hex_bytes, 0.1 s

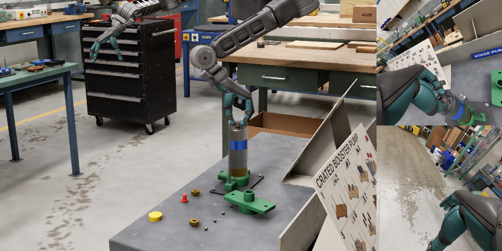R -360 372 2182, 0 100 0, -97 0 -23, 96, tips 15 -12 123, 21 106 124, 4 106 125, -13 107 122. L 142 451 1475, 0 100 0, -100 0 -1, 14, tips 16 -31 124, 24 -59 125, 6 -60 125, -10 -43 55. Base. Camera 663, -1 30 95, 100 2 0

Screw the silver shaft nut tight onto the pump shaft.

800800800800800800000800800800800800800800800800800800800800800800805800A84FFF800800800800800800800800800800800800800800800
